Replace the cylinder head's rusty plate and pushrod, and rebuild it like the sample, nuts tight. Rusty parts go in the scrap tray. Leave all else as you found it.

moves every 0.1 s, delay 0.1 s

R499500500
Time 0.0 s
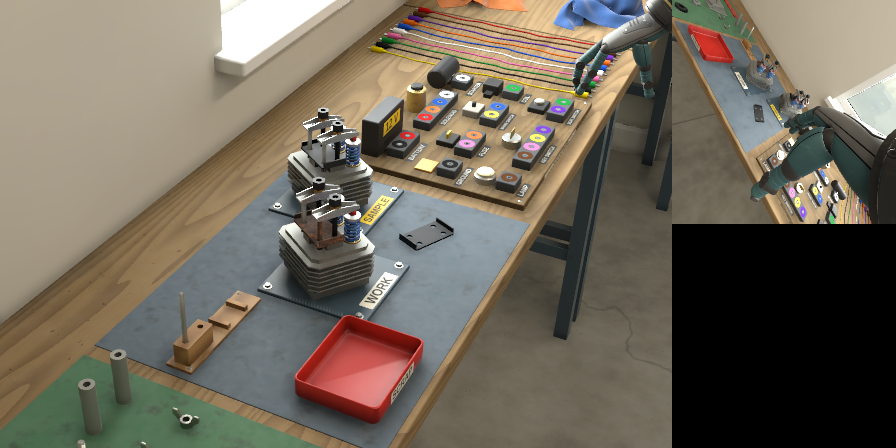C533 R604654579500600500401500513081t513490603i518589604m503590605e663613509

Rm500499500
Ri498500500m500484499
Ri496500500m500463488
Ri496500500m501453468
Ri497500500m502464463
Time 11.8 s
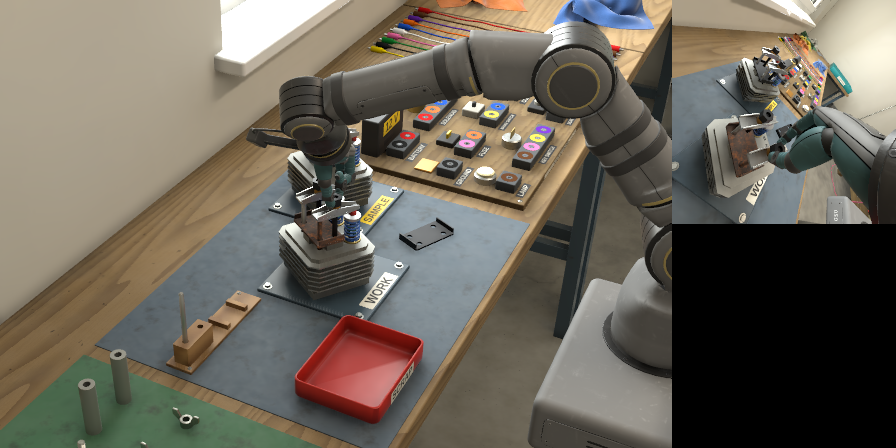C533 R503680545500600500538500592003t514529604i513552605m505537560e571611507

R500499501500451500500
R500499501500443500500m500500497
R500499501499438500500
R500499501499437500500
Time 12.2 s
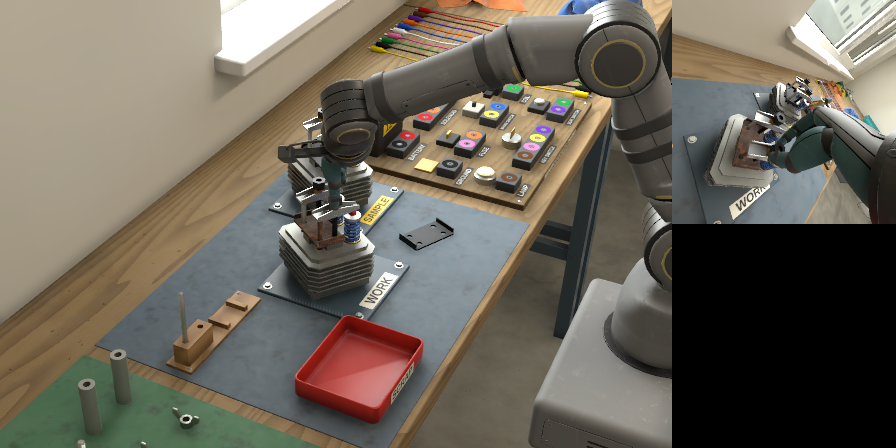C533 R503680545500600500480500598003t514529604i513552605m505537557e584604506

R500499501499442500500m500500498
R500499501500449501500
R500499501500454501500
R500499501500457501500t501525488m500501498
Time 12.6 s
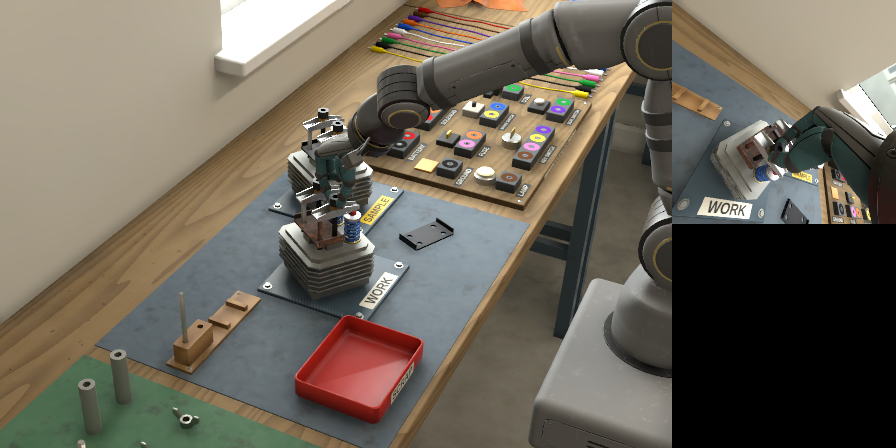C533 R503680545501600500423501563003t514529604i513552605m505537555e593601507

R499499501500458500500e505502520
R499499501500457500500
R499499501500450500500
R499499501499442500500
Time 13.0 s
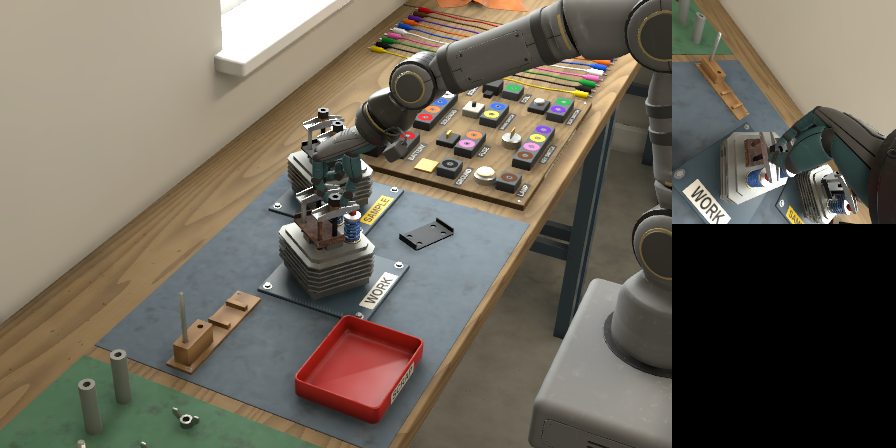C533 R503680545501600500402501518004t513529604i513552605m505538553e594602515

R499499500499436501500
R499498500499434501500
R499498500499434501500
R499499500500434500500
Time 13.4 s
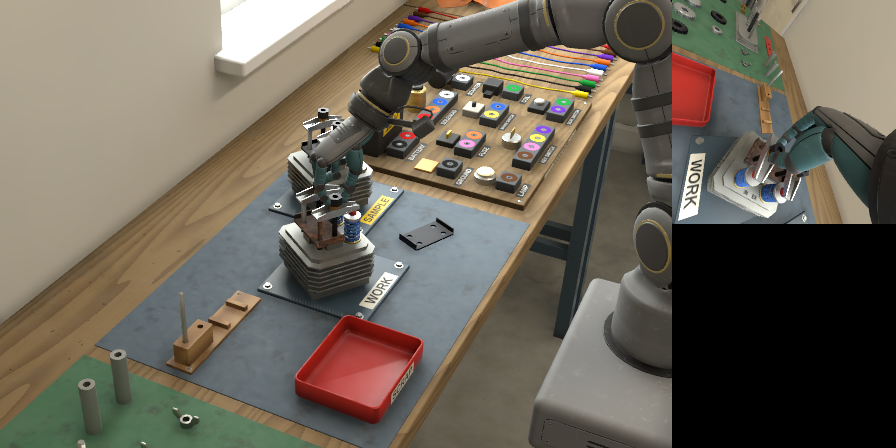C533 R503680546500600501415500447004t513528604i513551605m505538553e590611532

R499499500500434499500
R499499500500435499500
R499499500500445499500
R500499500500457499500
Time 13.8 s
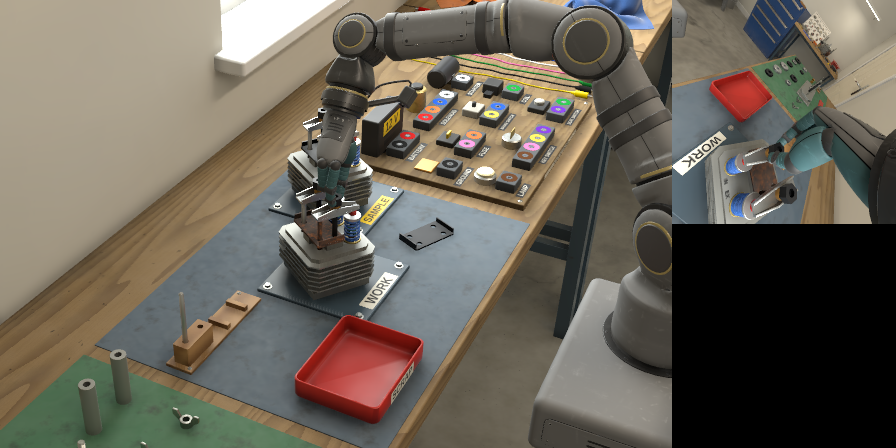C533 R503680546499600500477500403004t514528604i513551605m505538553e575626542

R500499500500473499500
R500499500501485499500
R500499499501494499500
hold
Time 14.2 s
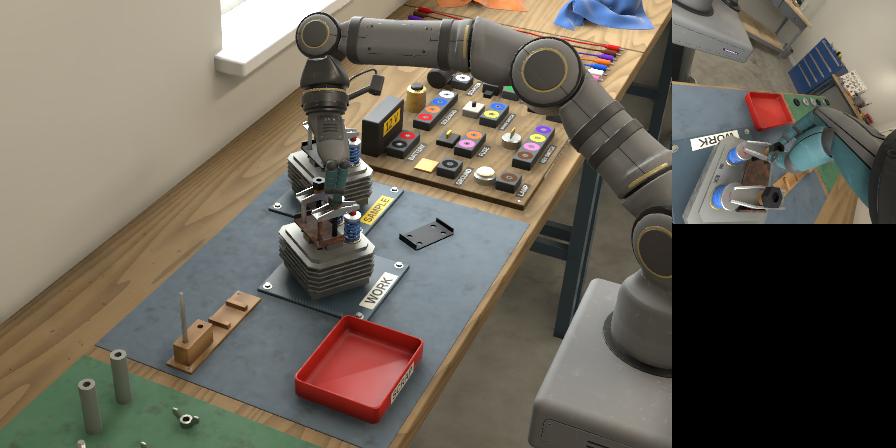C533 R503680546499600499509499400004t514528604i513552605m505538553e569632541

hold
hold
Rt499526488
hold
hold
